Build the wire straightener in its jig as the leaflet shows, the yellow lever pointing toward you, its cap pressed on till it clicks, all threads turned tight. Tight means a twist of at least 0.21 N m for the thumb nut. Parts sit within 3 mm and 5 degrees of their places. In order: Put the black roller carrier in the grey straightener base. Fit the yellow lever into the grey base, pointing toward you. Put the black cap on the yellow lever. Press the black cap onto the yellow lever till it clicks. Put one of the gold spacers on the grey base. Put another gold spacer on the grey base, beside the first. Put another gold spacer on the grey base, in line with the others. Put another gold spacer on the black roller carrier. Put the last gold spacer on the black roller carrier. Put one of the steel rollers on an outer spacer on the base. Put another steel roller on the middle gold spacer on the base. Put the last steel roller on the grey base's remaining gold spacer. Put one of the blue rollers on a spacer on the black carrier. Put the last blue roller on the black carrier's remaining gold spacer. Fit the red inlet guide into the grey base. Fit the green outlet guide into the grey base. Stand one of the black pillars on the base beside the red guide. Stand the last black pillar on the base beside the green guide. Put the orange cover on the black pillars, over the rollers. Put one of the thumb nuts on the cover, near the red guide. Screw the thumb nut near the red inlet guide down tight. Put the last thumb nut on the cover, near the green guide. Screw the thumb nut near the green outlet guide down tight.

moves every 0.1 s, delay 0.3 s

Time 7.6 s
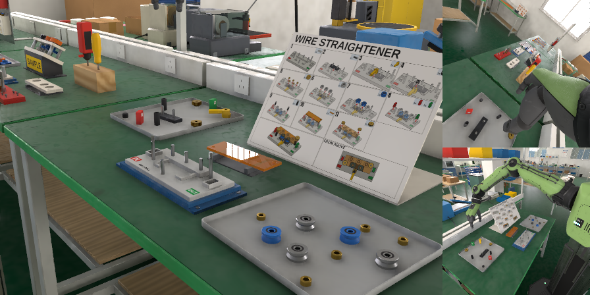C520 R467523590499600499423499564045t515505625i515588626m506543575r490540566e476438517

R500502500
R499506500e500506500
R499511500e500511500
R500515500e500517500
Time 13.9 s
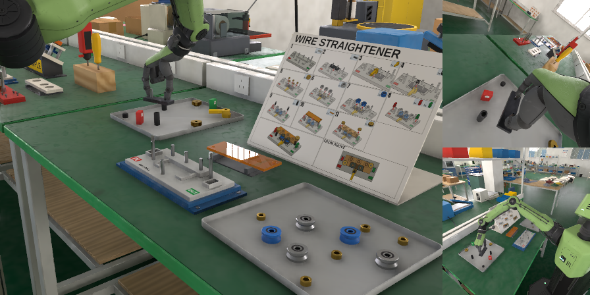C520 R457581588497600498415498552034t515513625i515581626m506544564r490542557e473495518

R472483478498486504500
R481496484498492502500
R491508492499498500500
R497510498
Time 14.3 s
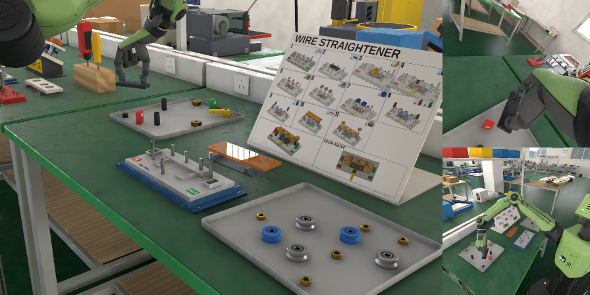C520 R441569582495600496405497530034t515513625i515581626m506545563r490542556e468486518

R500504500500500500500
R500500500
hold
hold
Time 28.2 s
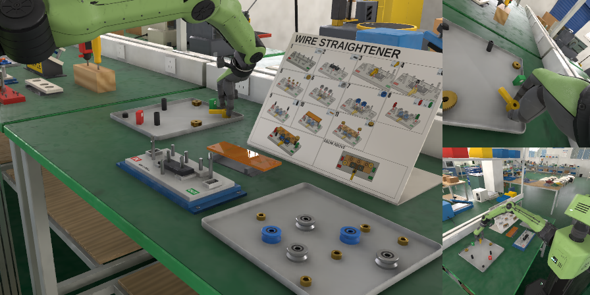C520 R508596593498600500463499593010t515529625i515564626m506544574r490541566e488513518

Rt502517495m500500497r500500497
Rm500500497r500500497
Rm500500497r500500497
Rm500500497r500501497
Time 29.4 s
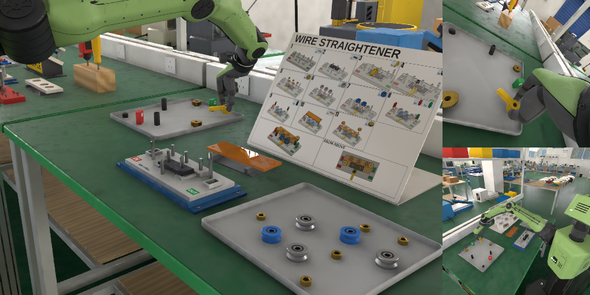C520 R507593593498600500458499591009t515530624i515562625m507544565r490542557e487512518

R468490502500483500500
R467490501500483501500
R466490500500484501500
R466490499500484501500
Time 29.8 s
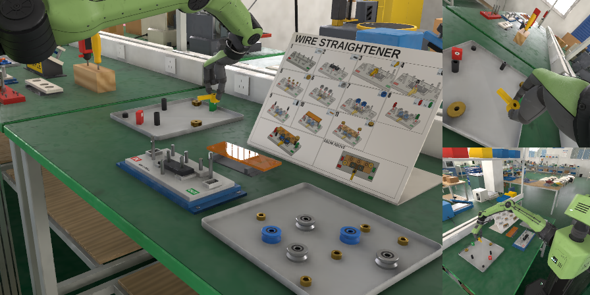C520 R499585594497600499438499578009t515530624i515562625m507544563r490543556e485507521

R465490497500483501500
R464490496500483501500
R464489495500484501500
R463489494500484501500
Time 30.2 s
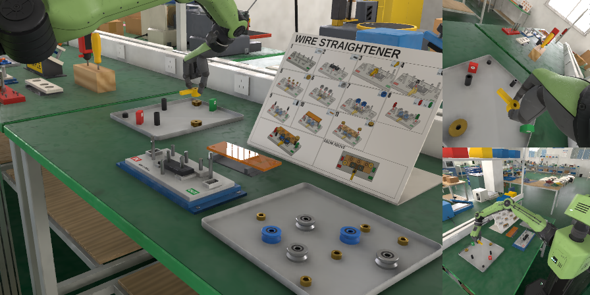C520 R485581595497600498421498561009t515530624i515562625m507544563r490543556e481502525

R462489493501483501500
R462489492501483501500
R463489490500484500500
R464489487500484500500
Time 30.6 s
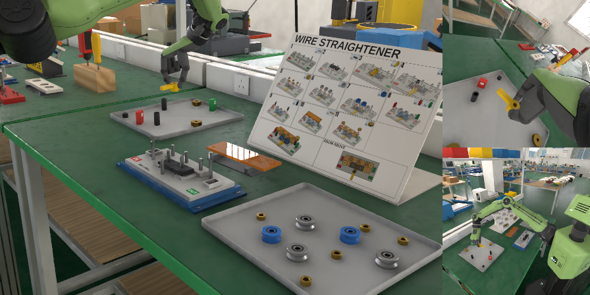C520 R468576593496600497407497538009t515530624i516562625m507544563r490543556e477497527

R465488485500483501500
R468489482500483501500
R470490480499484502500
R473493479499485502500
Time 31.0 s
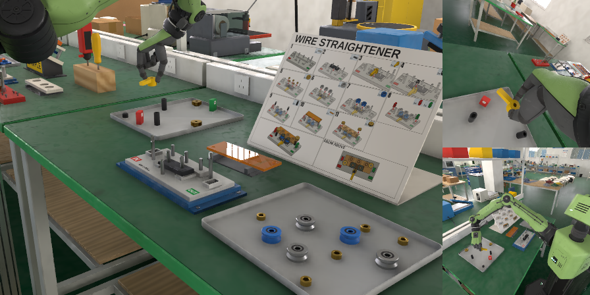C520 R453572590497600497401497514009t515530624i516562625m507544563r490543556e472489530

R477497482500486501500
R484503488500489499500
R492510495500493498500
R498512498
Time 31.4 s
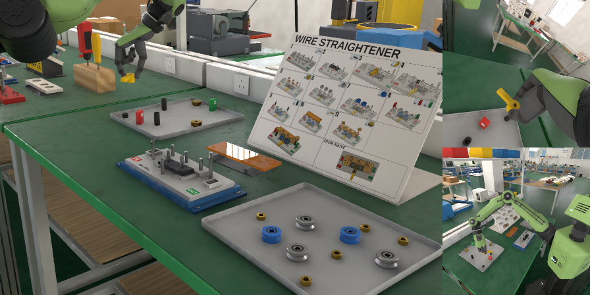C520 R441568584496600496400496494009t515530624i516562625m507544563r490543556e467483530

R500507500
hold
hold
R499499500500500500500
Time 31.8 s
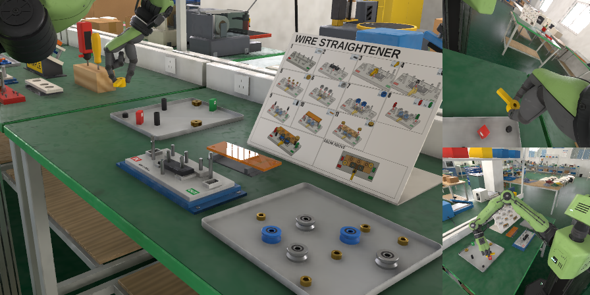C520 R435570580499600496402498480009t515530624i516562625m507544563r490543556e464482533

B493500494
R500500500 B482500485
B469501473
R501498496 B458501463
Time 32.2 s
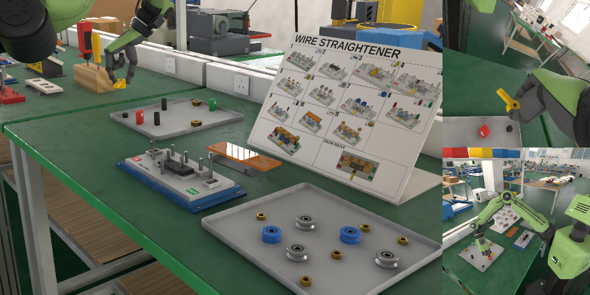C520 R435571580499600496402498480009t515530624i516562625m507544563r490543556e464482533

Rt503516495m500501499r500501500 B448502455
B440503449
R500499499 B435503444
B434503445
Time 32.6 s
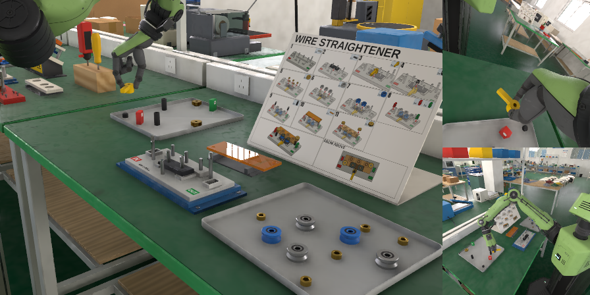C520 R444571564498600496401498486009t515530624i516562625m507544563r490543556e470482515

B435503445
B438503448
B444503453
B453502461
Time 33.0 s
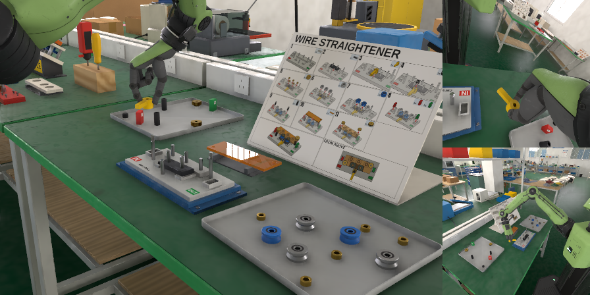C520 R461571525497600496400498502009t516530624i516562625m507545562r490544556e478482473

B464501471
B476501482
B489501491
hold
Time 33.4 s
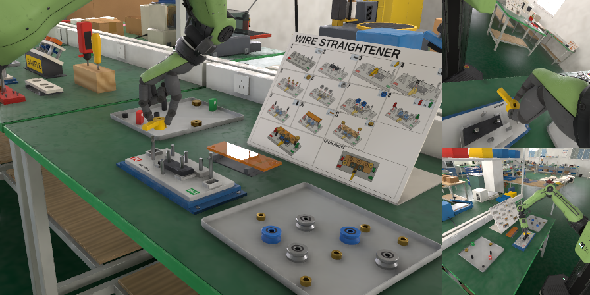C520 R471571488497600497401497516009t516530624i516562625m507545562r490544556e481482434

hold
hold
R499499499
hold
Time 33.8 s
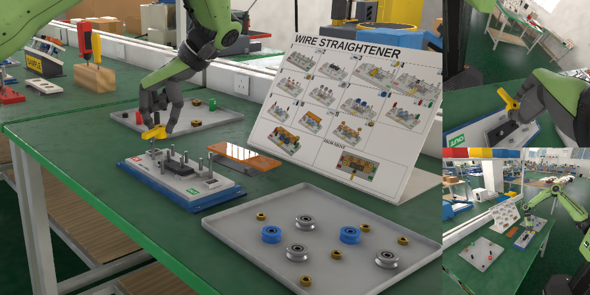C520 R472571478497600497402498519009t516530624i516562625m507545562r490544556e480482424

hold
hold
R511500503501504500500 B500500500
R522500505502508500500
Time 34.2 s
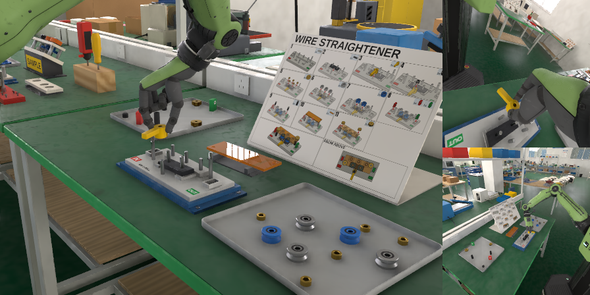C520 R472571479497600497402498519009t516530624i516562625m507545562r490544556e480482424

R528500505501512500500
R526500505500513500500
R519500505499510499500
R511500504498507499500
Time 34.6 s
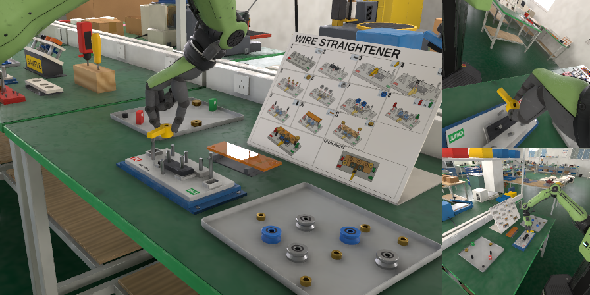C520 R475571480497600498403498523009t516530624i516562625m507545562r490544556e482484423

R505500502
hold
hold
hold
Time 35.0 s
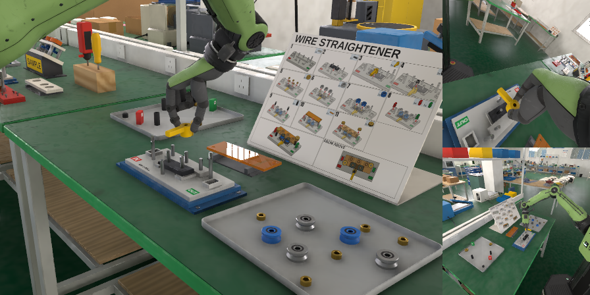C520 R485571481497600498408498539009t516530624i516562625m507545562r490544556e484487421

B503500502
B512500510
B525500520
R500501504 B538501530
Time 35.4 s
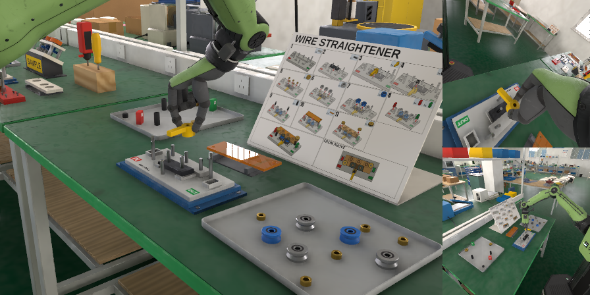C520 R485571481497600497408498539009t516530624i516562625m507545562r490544556e484487422

Rt501516495 B549502538
R499500503 B558502545
B563502548
R499500501 B565503552
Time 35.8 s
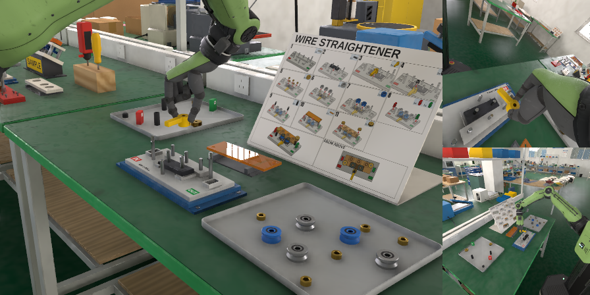C520 R482571496497600497406498534009t516530624i516562625m507545562r490544556e484487437

R499500500500500500500 B564503554
B561503550
B554502543
B545502536
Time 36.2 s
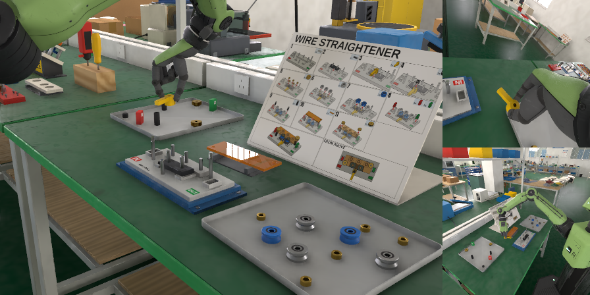C520 R469571542498600497402498519009t516530624i516562625m507545562r490544556e482486478

R500499498 B533501527
B520501516
R501499498
B494500500
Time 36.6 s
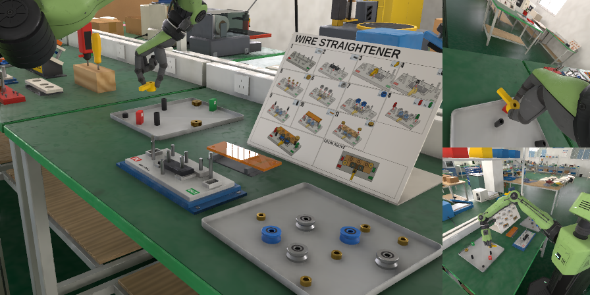C520 R455571575498600496400499506009t516530624i516562625m507545562r490544556e474486515

B482500497
B470500495
B460500492
B451500490
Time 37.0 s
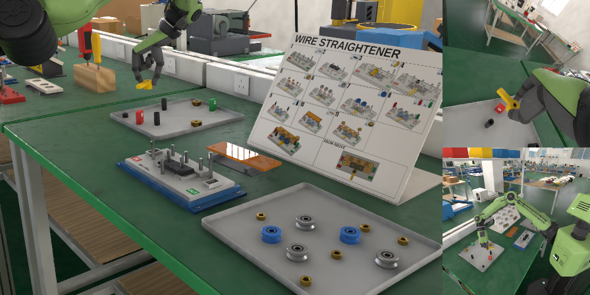C520 R454572578498600496400499505009t516530624i516562625m507545562r490544556e473487522

B444501487
B438501484
B433501483
B430501482
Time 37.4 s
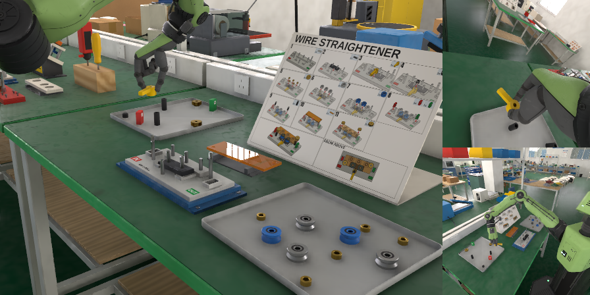C520 R458572557498600496400499508009t516530624i516562625m507545562r490544556e475487504

B430501481
B432501481
B435501482
B440501483
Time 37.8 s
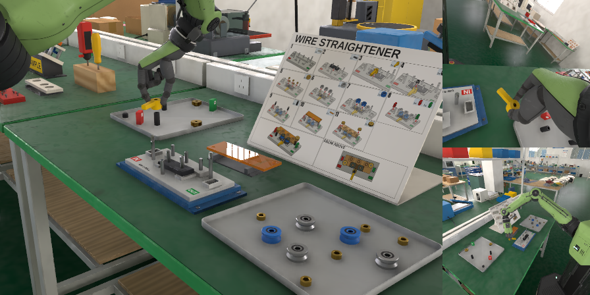C520 R464571529498600497401499513009t516530624i516562625m507545562r490544556e479487471

B446501485
B455501488
B465500491
B475500494
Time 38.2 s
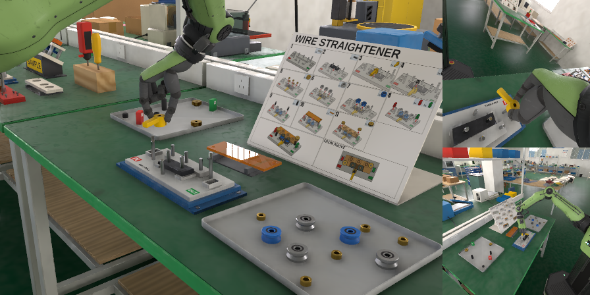C520 R470571493498600497402498519009t516530624i516562625m507545562r490544556e481487438

B487500496
hold
hold
hold
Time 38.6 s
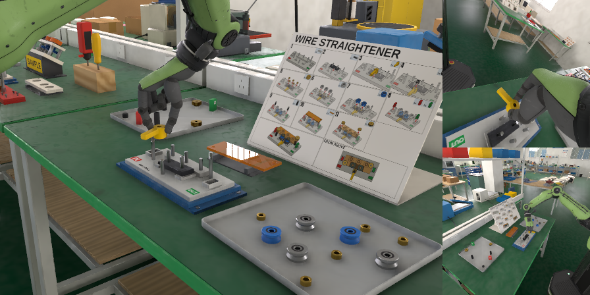C520 R472571477498600497402498521009t516530624i516562625m507545562r490544556e482487419

hold
hold
R489506498501500500500 B500500500
R480512496501501500500
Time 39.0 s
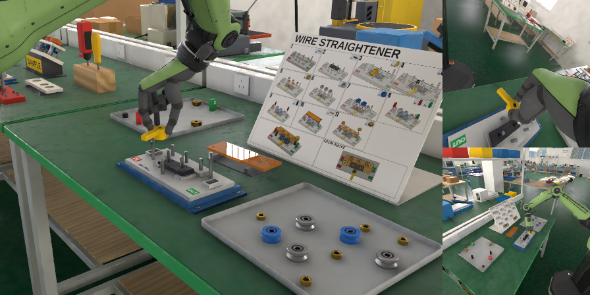C520 R472572477498600497402499521009t516530624i516562625m507545562r490544556e482487418

R479512496500503500500
R485508497499504499500
R491504499499503499500
hold
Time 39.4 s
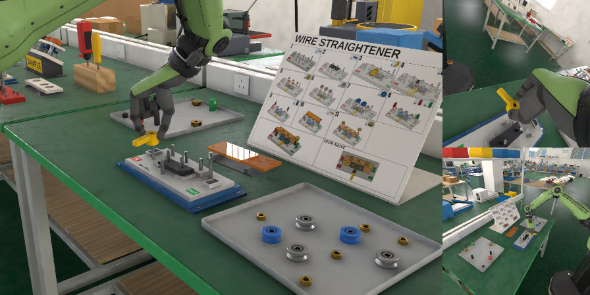C520 R467575476498600498403499522009t516530624i516562625m507545562r490544556e482486418

R500500500
hold
B501500499
B509500491
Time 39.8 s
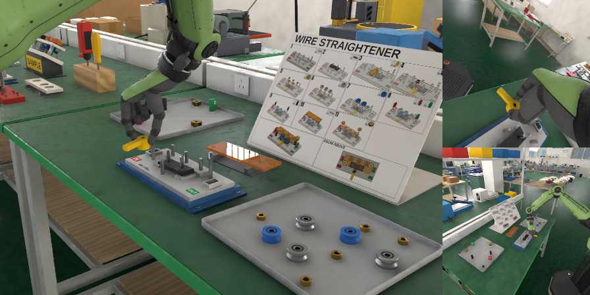C520 R464576476499600497403500526009t516530624i516562625m507545562r490544556e481485418

B521500479
B529499470
B524499473
B512500487
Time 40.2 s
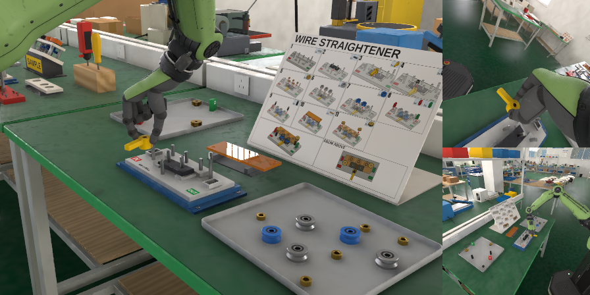C520 R465576476499600497404500527009t516530624i516562625m507545562r490544556e482485418

hold
hold
hold
hold
